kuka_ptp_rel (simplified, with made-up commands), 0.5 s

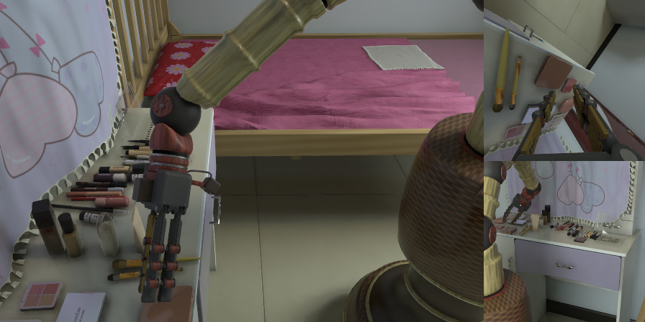R joints -58 41 23 65 57 47 -56, 305 767 71, -37 56 -74, -85 11 51, 40. Torso joints 102. Camera -75 952 607, 56 -57 -59, -72 -70 0

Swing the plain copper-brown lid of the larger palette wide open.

PTP_REL {A1 -0.72, A2 0.13, A3 -2.03, A4 3.85, A5 2.78, A6 -6.26, A7 31.03}
GRIP(0.1)
